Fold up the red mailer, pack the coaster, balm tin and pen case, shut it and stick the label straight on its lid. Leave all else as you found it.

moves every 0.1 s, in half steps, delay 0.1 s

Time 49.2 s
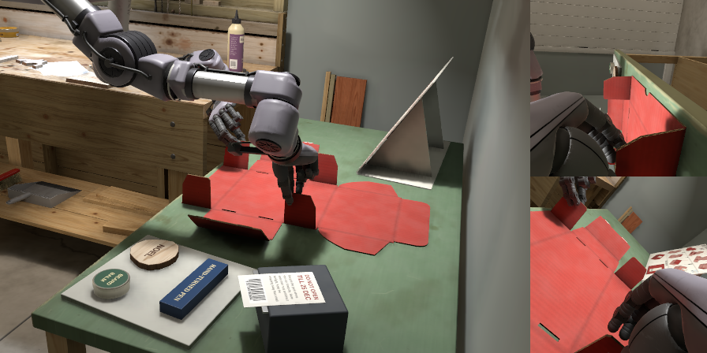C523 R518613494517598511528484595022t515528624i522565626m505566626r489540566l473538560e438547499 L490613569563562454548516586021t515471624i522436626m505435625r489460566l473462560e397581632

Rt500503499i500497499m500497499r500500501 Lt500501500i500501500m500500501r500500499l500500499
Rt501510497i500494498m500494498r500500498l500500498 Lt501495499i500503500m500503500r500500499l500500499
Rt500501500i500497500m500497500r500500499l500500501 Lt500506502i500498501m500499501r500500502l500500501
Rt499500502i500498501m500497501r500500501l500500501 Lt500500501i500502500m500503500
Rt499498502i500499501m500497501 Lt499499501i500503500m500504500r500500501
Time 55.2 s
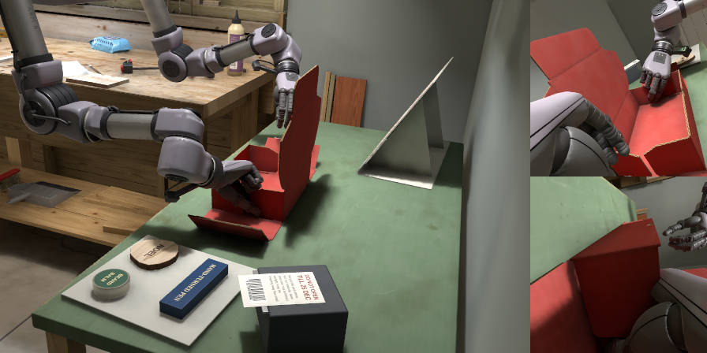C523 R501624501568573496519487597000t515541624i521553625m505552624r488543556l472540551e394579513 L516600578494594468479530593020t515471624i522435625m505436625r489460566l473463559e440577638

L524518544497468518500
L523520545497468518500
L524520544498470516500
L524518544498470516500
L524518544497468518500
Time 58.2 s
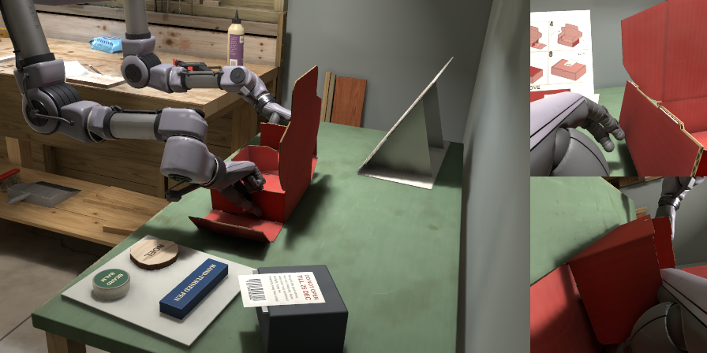C523 R501625501566575497520487597000t513541624i521553626m505552624r488544556l472540551e395578513 L520616575511576435405528517057t515488624i524414625m505418625r489460566l473463559e411582628

L484492460477482484500i500504500
L488492461482486481500i500505500
L492492469490494477500i500505500
L494492478497500472500t501496500i500501500m500502500
L493494486504506470500t502500500i500500499m500499500
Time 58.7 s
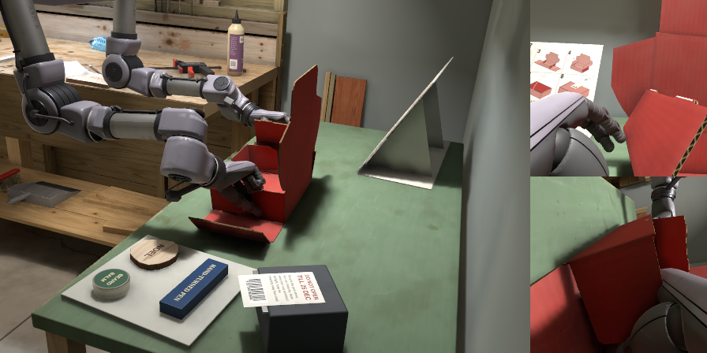C523 R501625501566575496520487597000t513541624i521553626m505552624r488544555l472540551e396578513 L518613566530561427410544501055t513488624i524418626m505418625r489460566l473463559e404581621

L492496490508510469500t503500500m500499500
L495496495506506479500t504501500m500499500
Lt505500500
hold
Lt505500500
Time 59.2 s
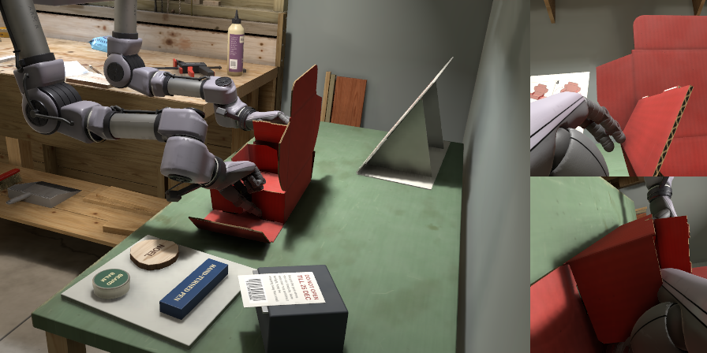C523 R501625501566575497520487597000t513541624i521553626m505552624r488544555l472540551e395578513 L517611564539558428422562507055t513489624i524418625m505418625r489460566l473463559e404582625

L499502498500502500500t505500501i500500501
L498500493504514493500t505500501
L497498489510524486500
L497498489512530485500
L497498487514530485500t504499500
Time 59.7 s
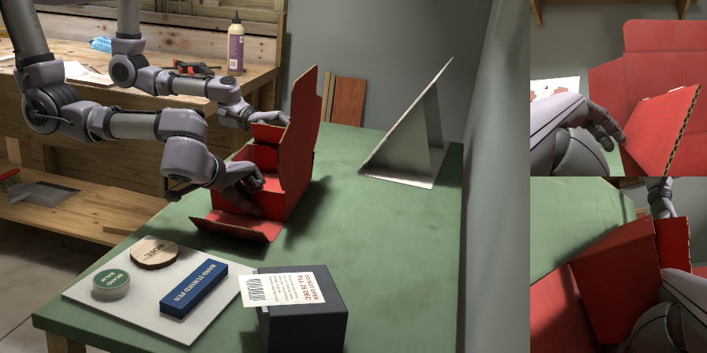C523 R501625501566575497520487597000t513541624i521553626m505552624r488544555l472540551e395578513 L517611563535558427426566517056t515489625i524418626m505418625r489460566l473463559e408582628

L499498489515532483500
L499498489513532483500
L497498489513530483500t501498500
L497500489513530483500t500498500
L496500491510534484500t499498500
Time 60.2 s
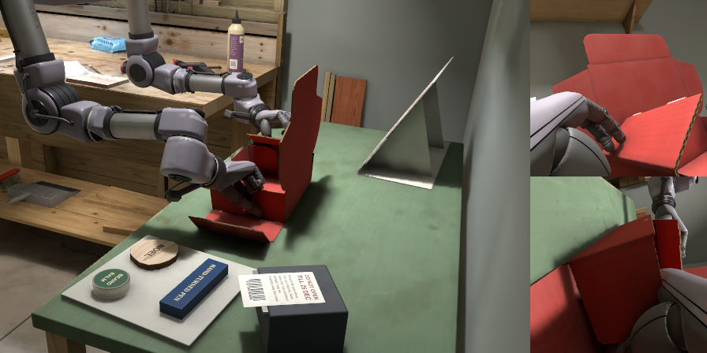C523 R501625501566575496520487597000t513541624i521553626m505552624r488544556l472540551e396578513 L516610560523564427449572547057t518489625i524417626m505418625r489460566l473463559e421581634

L496502493507536488500i500501499
L495504495507536489500
L495504495505536489500t499497499
L495504495505536489500i500501500
L495504495505538489500t499500500i500502501
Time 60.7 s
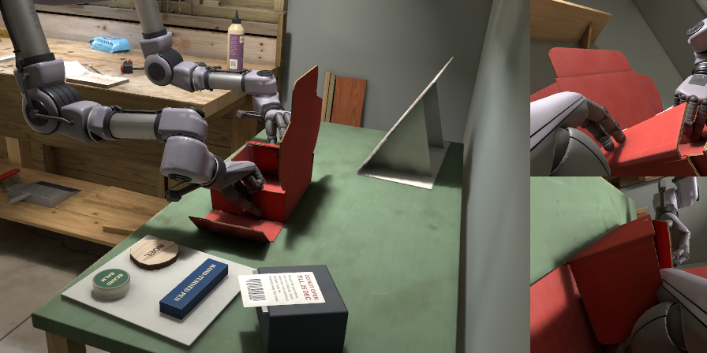C523 R501625501566575496520487597000t513541624i521553626m505552624r488544556l472540551e395578513 L515611558508566426477574563055t516488624i524418625m505417625r489460566l473463559e435578634

L495504497505538491500i499505500m500500501
L496504499505538491500t500492500i500503500m500503500
L496506501504538493500t500491500r500500499l500500499
L495508503504536493500t500491499i500502500m500504499r500500498l500500498
L498508501504534493500i500504500m500504499
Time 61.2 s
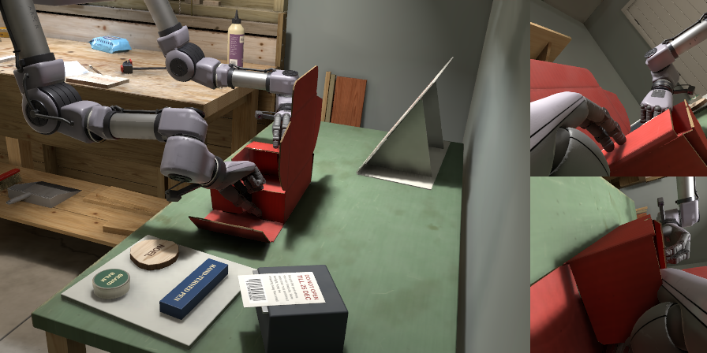C523 R501625501566575496520487597000t513541624i521553626m505552624r488544556l472540551e395578513 L513612557488569428506572569050t516484624i523420625m505418625r489460565l473463559e451572628

L498506501506530493500i500505500m500505500r500500498
L498504501507520496500t500496500i500506500m500504500l500499499
L498506501509510498500t500496500
L499508504509504496500t500495500i500505500m500503500
L499508504509502496500m500503500
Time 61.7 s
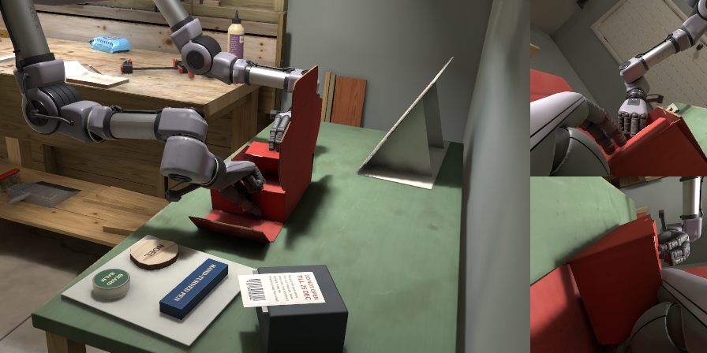C523 R501625501566575496520487597000t513541624i521553626m505552624r488544556l472540551e395578513 L513613558479573435523568570041t516479624i523423625m505423625r489460563l473462557e459568623

L498506501511500499500t499496499i500506499m500504499
L499506502511500497500i500506499
L498506501511500497500t499497500i500506499m500503500
L498504499511500497500
L498506501511498497500
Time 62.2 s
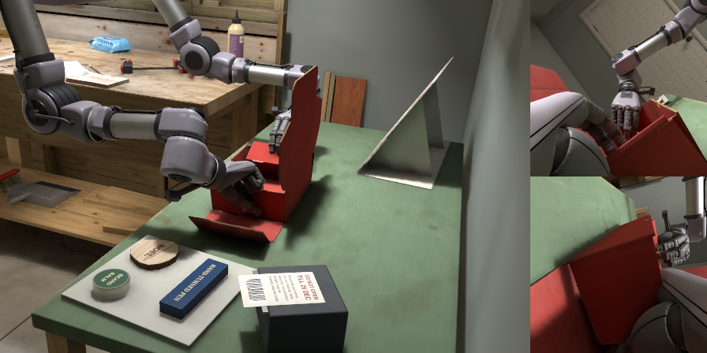C523 R501625501566575496520487597000t513541624i521553626m505552624r488544556l472540551e395578513 L513614558480580443525561575035t516476624i523426625m505426625r489460563l473462557e457569622

L499506502512498495500
L498508501514500495500
L498508501514500495500
L498508501514500495500t500498500i500503500
L498510501513498497500
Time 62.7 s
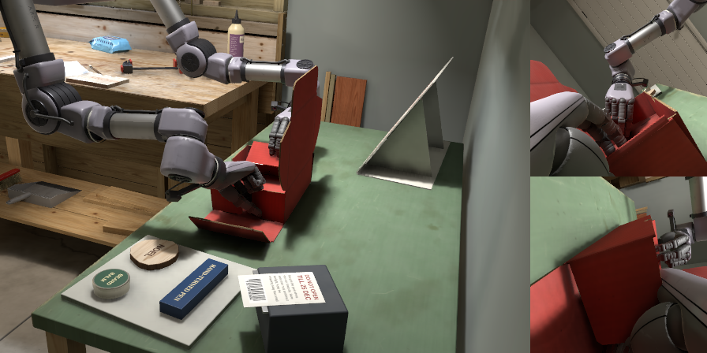C523 R501625501566575496520487597000t513541624i521553626m505552624r488544556l472540551e395578513 L514614558484586451528552581034t515475624i523426625m505425625r489460563l473462557e455570620

L498508501513498497500
L498508501513500497500
L498506501511500497500
hold
hold
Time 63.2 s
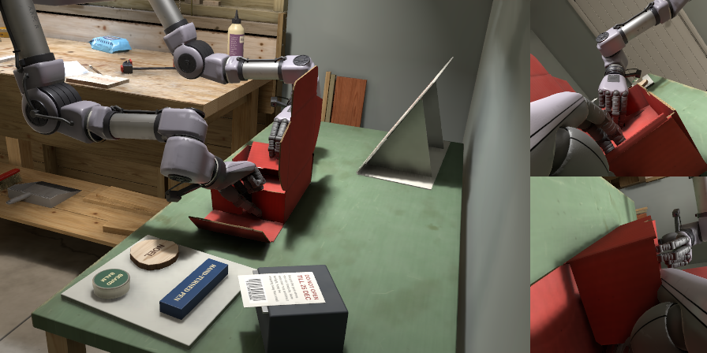C523 R501625501566575497520487597000t513541624i521553626m505552624r488544556l472540551e395578513 L514615558486590459529543585032t515473624i523426625m505426625r489460563l473462557e454570618

R498502501500500500500 L498502501500500500500
hold
Lt500497499i500506499m500504499
R497506503 L499502502
hold
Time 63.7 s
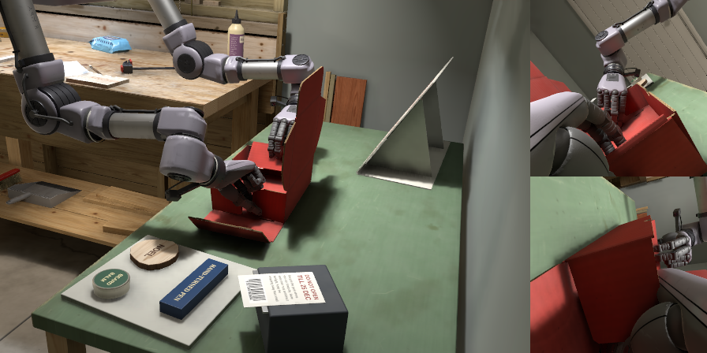C523 R501624500567574496520487597000t513541624i521553626m505552625r488543556l472540551e395579513 L513614558486590459529543585029t515472623i523428625m505427625r489460563l473462557e454570618

hold
L499506504504498499500t500498500i500504500
L499510504507498498500
L499510504509498496500
L499508504511498497500m500503500
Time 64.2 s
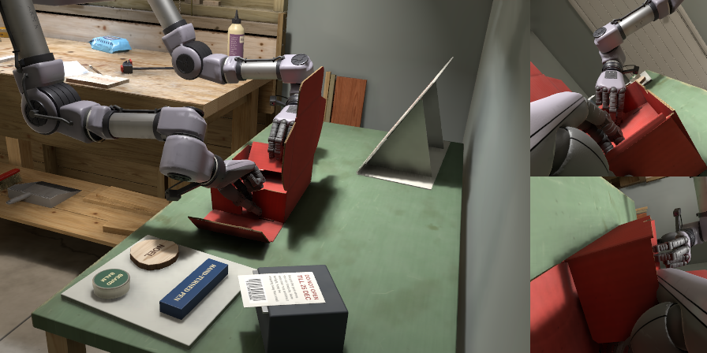C523 R501624501567574496520487597000t513541624i521553626m505552625r488543556l472540551e395579513 L513615558487592462529540587027t515470623i523429625m505428625r489460563l473462557e453571617

L499506502509498496500t500499500
Lt500497499i500506499m500504499
Lt500495499i499506499m500505499r500500499
Lt500494499i499507499m500505499l500500499
L499502504t501494499m500505499
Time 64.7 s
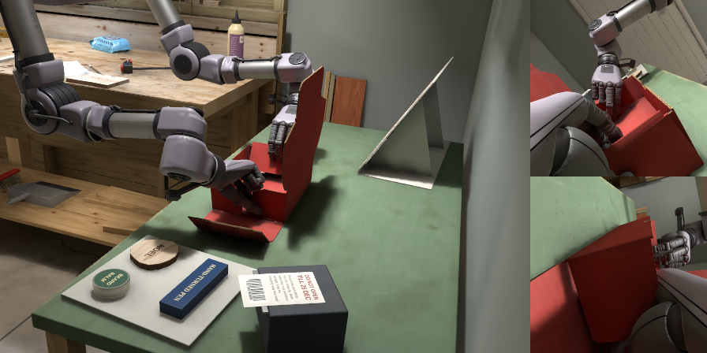C523 R501624501567574496520487597000t513541624i521553626m505552625r488543556l472540551e395579513 L513616558489593466529536589021t515467623i522431625m505431624r489460562l473462557e452571616

Lt501493499i499508499m500506499
Lt501492497i499508498m500507498r500499499
R499500502500500500500t507536479m500482489 L499500502t501490497i499509498m500508498l500500499
Lt501489497i499510498m500508498
Lt501488496r500500499
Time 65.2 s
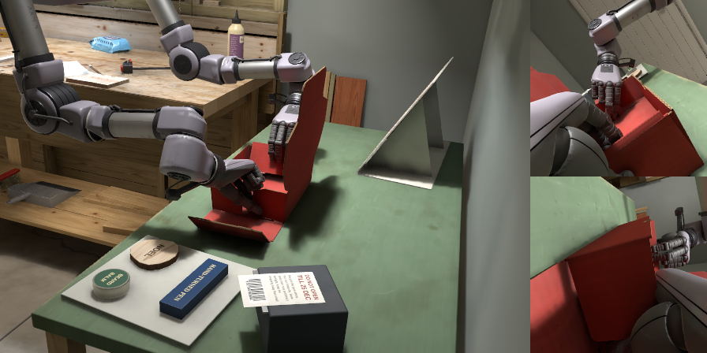C523 R501623501567574496520487597000t513541623i521553626m505552625r488543556l472540551e395579513 L513616559489594466529535589018t515466623i522433625m505433625r488459561l473462555e452571616

Lt502486495i499510497m500509497
Lt502484495i499511497m500509497
L500502500t502483494m500510496r500500498l500499499
L499502498499502502500t502482494i499512497r500499498l500499498
L499502496t502481493m500511496r500499498
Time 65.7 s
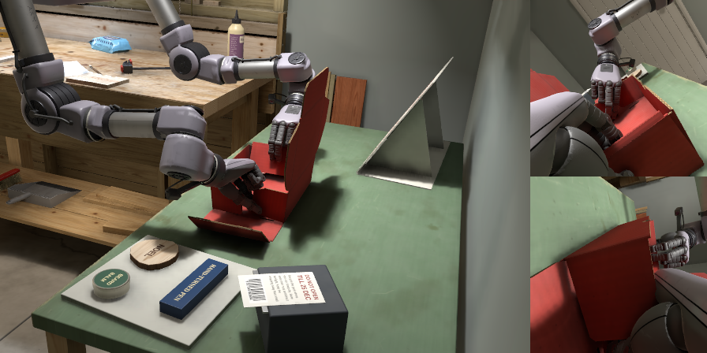C523 R501623501567574496520487597000t513541623i521553626m505552625r488543556l472540551e395579513 L513616559489593466529536589016t515466623i522434625m505434625r488459559l473461554e452571616

Lt503480492i499513496
Lt503479492l500500499
Lt503478491m500511495
Lt503477490i499514495
L499502498498500499500t503476490m500512495
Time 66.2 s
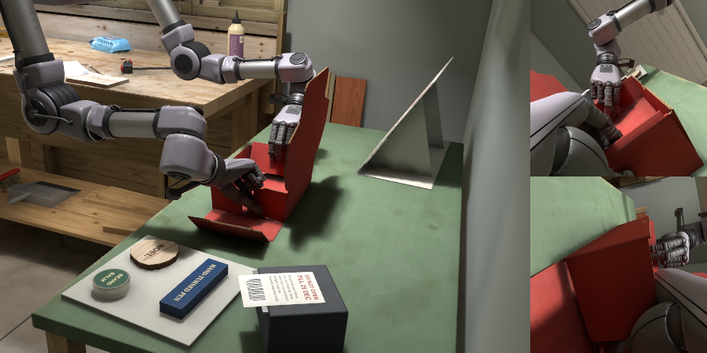C523 R501623501567574496520487597000t513541623i521553626m505552625r488543556l472540551e395579513 L513616559488593467530535589015t515465623i522435625m505435625r488458558l472461552e452571615

Lt503475490i499515495
hold
Lt504474488m500513494
Lt504473488i499516495m500514494r500500499
Lt504472487i499517494
hold
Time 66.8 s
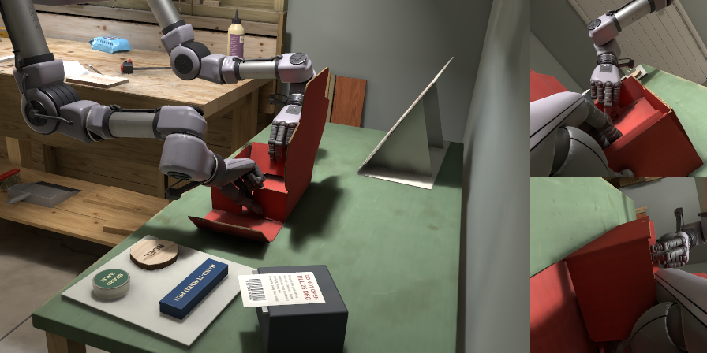C523 R501623501567574496520487597000t513541623i521553626m505552625r488543556l472540551e395579513 L513616559488593466530536589014t515465623i522435625m505435625r488458558l472461552e452571616

Lt504471486i499518493m500515493l500499499
Lt504470485m500516492
L499500496498500501500t502483493i499510497m500509496
L499498496493500502500t500499500i500501500m500501500l500501501
L499496498489500501500t500501500i500499500m500499500
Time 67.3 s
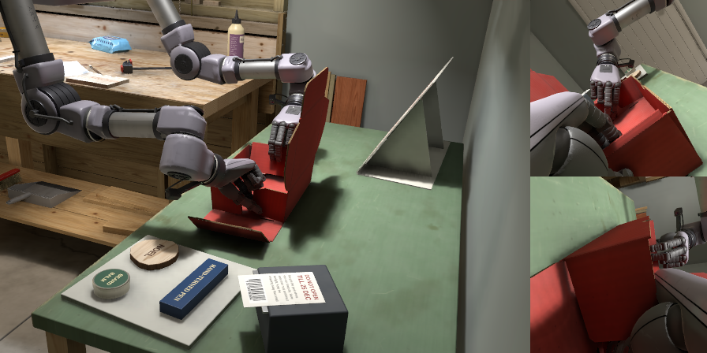C523 R501623501567574496520487597000t513541623i521553626m505552625r488543556l472540551e395579513 L513616559488593466530536588014t515464622i522435625m505435625r488458557l472460551e453571616

L498496499489500503500i500499500
L498496501489500503500t500499499m500500499
L499496502489500503500i500500499m500500499
L499498502491500504500t501492499i499507499m500505499r500502508l500501506
L500498500498500501500t502481495i499512497m500510497r500502505l500501504
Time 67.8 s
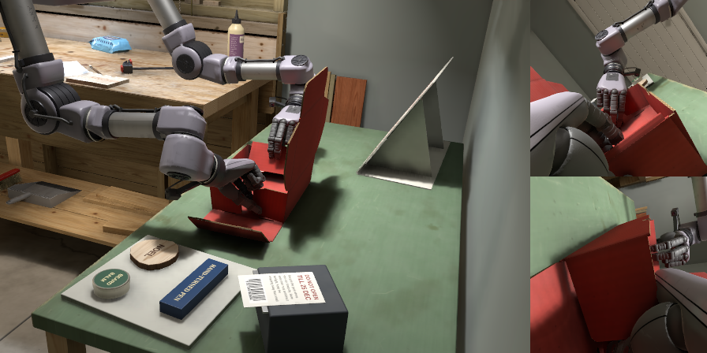C523 R501623501567574496520487597000t513541623i521553626m505552625r488543556l472540551e395579513 L513615558485589457528546584024t515471623i522432625m505432625r488458557l473461553e454571619

L500500500502500499500t503472490i499516495m500514495r500500501l500500501
L500500500504500499500r500500497l500500498
L500500500504500499500t504472488i499516495m500513494r500500497l500500498
L501500498504500499500i499515495r500499497l500499498
L500502500504500499500t503477491i499513496m500511496r500499497l500499498
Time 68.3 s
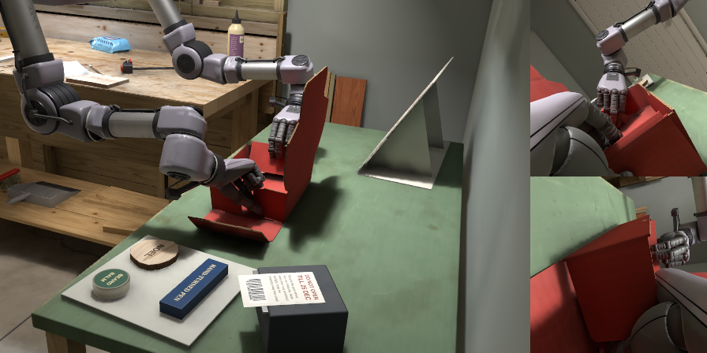C523 R501623501567574496520487597000t513541623i521553626m505552625r488543556l472540551e395579513 L513615559486590459528543585016t515466623i522435625m505435625r489459559l473462555e453571618

L500502500502500499500t504475489i499514495m500512495l500499498
Rt506535480m500481488 L500500500502500499500t504475490r500499498l500499498
L500500500504500499500t503477490m500511495l500499498
L500502500504500499500i499513496r500499499
L500502500504500499500
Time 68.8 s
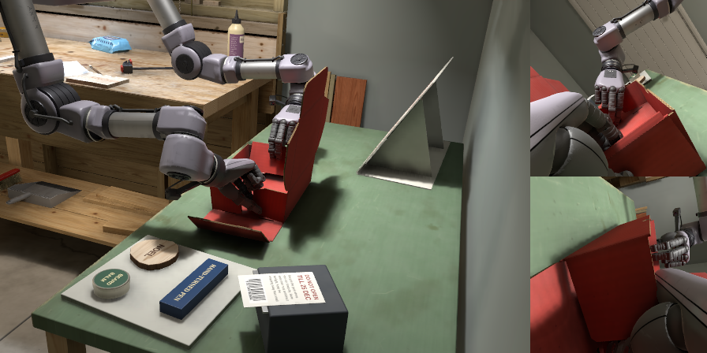C523 R501623501567574496520487597000t513541623i521553626m505552625r488543556l472540551e395579513 L513615559487592462529540587015t515466623i522436625m505435624r488458556l472460552e453571617

L500502500502500499500
L501502498502500499500
L501504498502500499500
L499504498502500499500t504475489i499514495m500511495
L499504498502500499500t504472487i499516494m500513494
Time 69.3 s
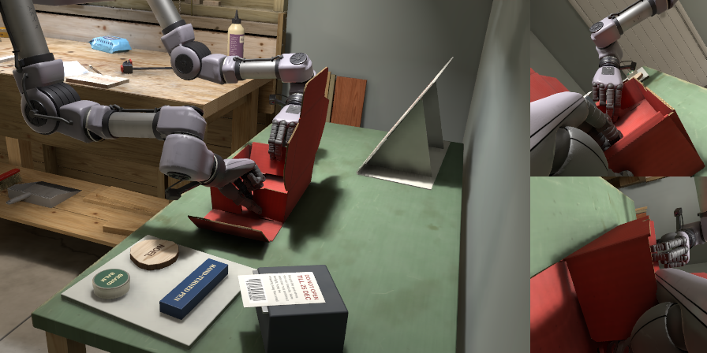C523 R501623501567574496520487597000t513541623i521553626m505552625r488543556l472540551e395579513 L513615559488593464529538588015t515466623i522436625m505436624r488457556l472460551e453571616

Lt505469485i499518494m500515494
Lt505467483i499518493
hold
Lm500515493
hold
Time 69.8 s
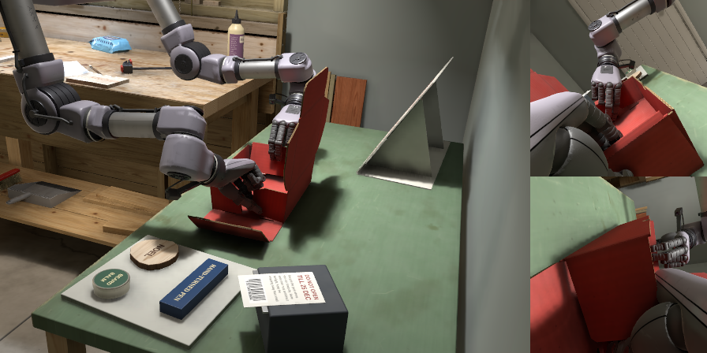C523 R501623501567574496520487597000t513541623i521553626m505552625r488543556l472540551e395579513 L513616559489593466530536588013t515465622i522436625m505436624r488457556l472460551e452571616

hold
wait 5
L499502498496500501500t502481493i499510497m500509497
L498500499493500502500t500498500i500501500m500501500
L498498499491500504500t500501500i500499500m500499500
L498498499489500503500
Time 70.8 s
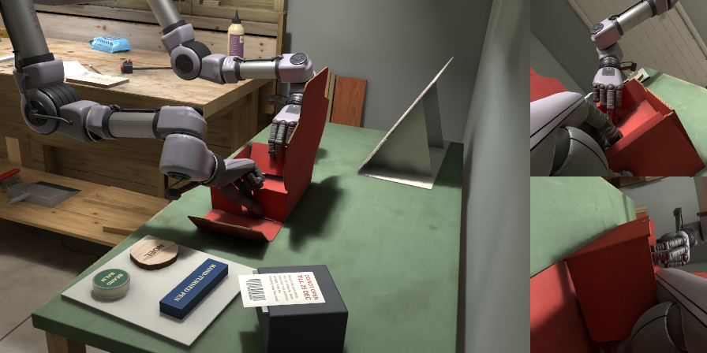C523 R501623501567574496520487597000t513541623i521553626m505552625r488543556l472540551e395579513 L513615558487592462529540587018t514468624i522435625m505435625r488457556l472460551e453571617

L498498501489500503500t500499499i500500499m500500499
L498498501491500504500t501496500i500502500m500501500r500503510l501503508
Lt502485496i499508498m500507498r500502508l501502507
L500500500502500501500t503474491i499513497m500512496r500500503l500500502
L500502500504500499500t503472489i499514496m500513495r500500497l500500498
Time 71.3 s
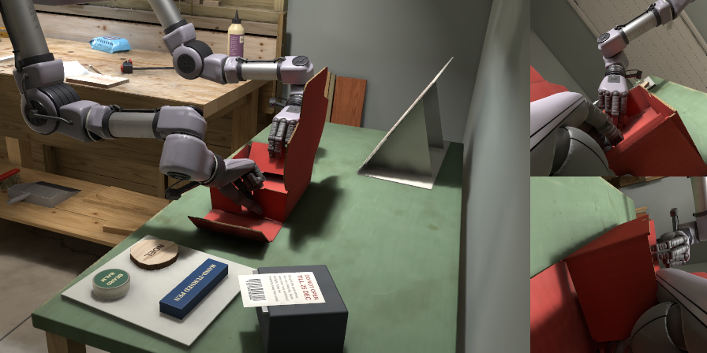C523 R501623501567574496520487597000t513541623i521553626m505552625r488543556l472540551e395579513 L513615558485589457528545584018t515468624i522435625m505435625r489459563l473462557e454571619

L500500500504500499500i499514496r500500497l500500498
L500500500504500499500t504472488i499515495m500514494r500500497l500500498
L500500500502500499500t504476490i499513495m500512495r500499497l500499498
L500502500502500499500l500499498
L500502500504500499500i499513496r500499498l500499498
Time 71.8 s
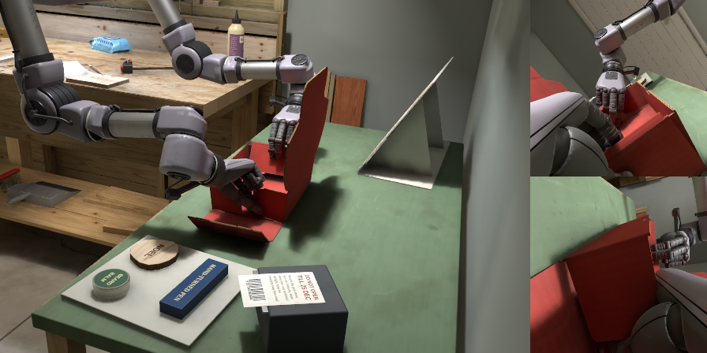C523 R501623501567574496520487597000t513541623i521553626m505552625r488543556l472540551e395579513 L513615559487591460529542586016t514466623i522436625m505435624r488459558l473461553e453571618

L500500500505500497500
L500502500505500497500
L500502500504500499500
L500502500t503474489i499514495m500513494r500499499l500499499
L501504498502500499500t504471487i499516495m500515494
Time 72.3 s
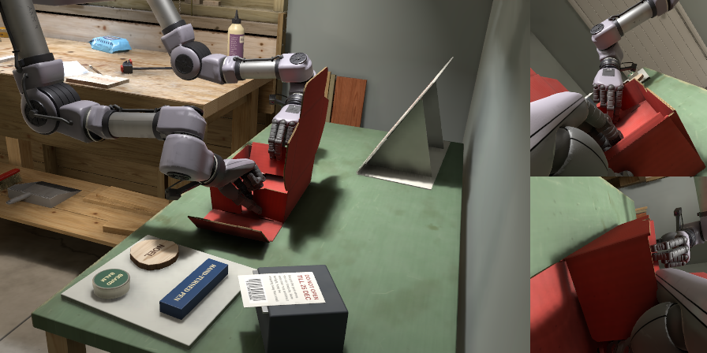C523 R501623501567574496520487597000t513541623i521553626m505552625r488543556l472540551e395579513 L513615559488592464529538587015t514466623i522436625m505436624r488458556l472460551e453571617

L501504498502500499500t505467484i499518493m500516493
L499504498502500499500t505466483i499519493m500517492
L499506498502500499500
hold
hold
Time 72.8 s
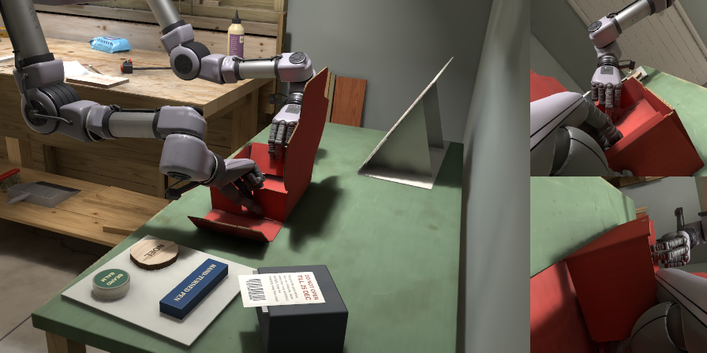C523 R501623501567574496520487597000t513541623i521553626m505552625r488543556l472540551e395579513 L513615559489593465530536588013t514465623i522436625m505436624r488457556l472460551e452571616

Rm500480487
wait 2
L499504498498498501500t502482493i499509497m500508497
L498502499493498502500t500499500i500501500m500501500
L498500499491500504500t500501500i500499500m500499500
L498500499491500504500
L498500499491500504500t500499499i500500499m500500499
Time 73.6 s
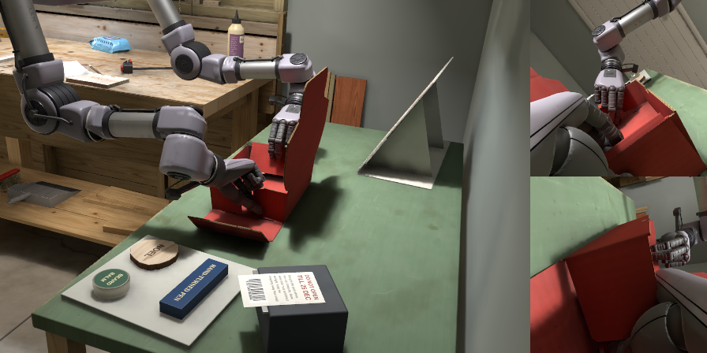C523 R501623501567574496520487597000t513541623i521553626m505552625r488543556l472540551e395579513 L513615558487591460529542586020t514469624i522434625m505434625r488457556l472460551e453571618

L498500501491500504500t501495499i500502500m500502500r500503510l501503508
Lt503479493i499510497m500509497r500503508l501502507
L498500499500500500500t504471489i499514496m500513495r500501503l500501502
L500500500504500499500r500500497
L501500498504500499500t504474489i499514495m500513494
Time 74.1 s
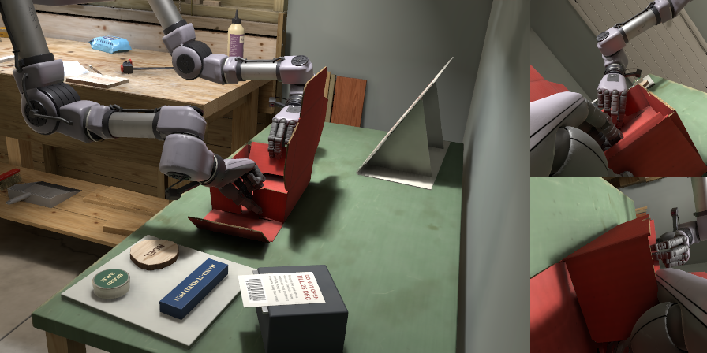C523 R501623501567574496520487597000t513541623i521553626m505552625r488543556l472540551e395579513 L513615559486589458528545585016t514466623i522435625m505435624r489460562l473462556e453571619

L501500498504500499500t503476490i499514496m500512495r500499497l500499498
L501500498504500499500t504475490m500513495r500499497l500499498
L501502498505500497500t504471487i499516495m500515494l500499498
Lt504474489i499513495m500512495r500499498l500499498
L500502500502500499500t504471487i499515495m500514494l500499498
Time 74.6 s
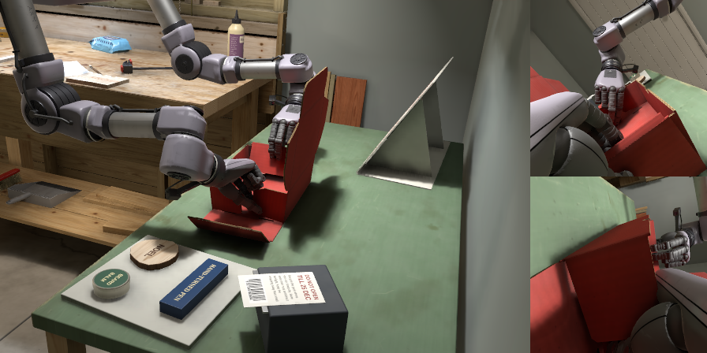C523 R501623501567574496520487597000t513541623i521553626m505552625r488543556l472540551e395579513 L513615559487592462529540587014t514466623i522436625m505436624r488459557l472461552e453571617

L500502500504500499500t505467484i499517494m500515493r500499499
L500502500504500499500t505466483i499518493m500516492r500499499
L500504500
L501504498502500499500
hold
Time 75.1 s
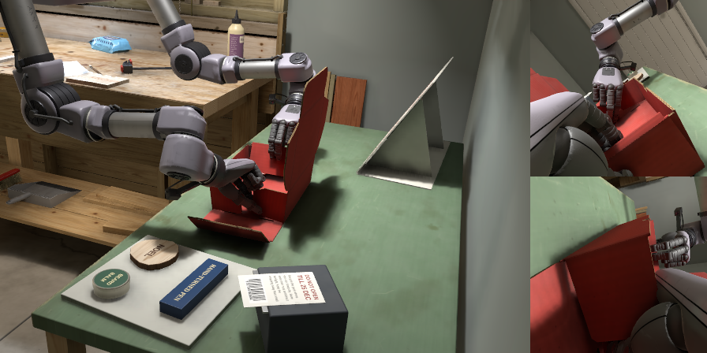C523 R501623501567574496520487597000t513541623i521553626m505552625r488543556l472540551e395579513 L513615559488593465529537588013t514464623i522436625m505436624r488457556l472460551e452571616

L499506498502500499500
hold
hold
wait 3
L499504498498500501500t502482493i499509497m500508496
L498502499493500502500t500499500i500501500m500501500
